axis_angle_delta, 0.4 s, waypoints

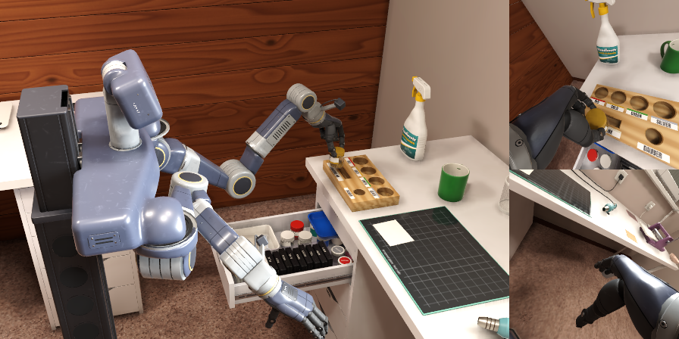R 347 -247 277, 3 1 -100, 92 -39 2, 96, tips 15 -12 123, 21 106 124, 4 106 125, -13 107 122, -28 104 102. L 667 327 365, 19 -29 -94, -71 -70 7, 25, tips 15 -20 124, 16 -74 125, 6 -45 62, -10 -43 56, -22 -42 51. Base. Camera 36 -1090 1254, 21 82 -53, 97 -25 0

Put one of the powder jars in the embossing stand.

right position: 0.0 0.0 0.0; rotation: 0.99 0.16 0.06 0.1
left position: 8.5 -1.8 -1.1; rotation: 0.03 -0.16 0.99 3.3; gripper: 0.9; thumb: 0.1 -1.6 -0.3; index: 0.2 1.7 -0.4; middle: 0.0 0.0 0.0; ring: 0.0 0.0 0.0; little: 0.0 0.0 0.0
base: 0.0 0.0 0.0
